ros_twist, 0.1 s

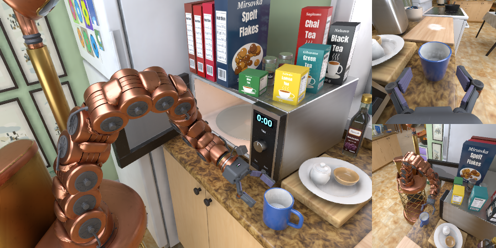R 569 156 73, 79 -53 -32, -55 -84 4, 96. Camera 506 -399 657, -23 82 -52, 97 21 -9

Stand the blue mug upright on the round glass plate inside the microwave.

twist: {linear: {x: 0.008, y: -0.003, z: -0.015}, angular: {x: -0.01, y: -0.12, z: 0.00}}
gripper: {position: 0.096}
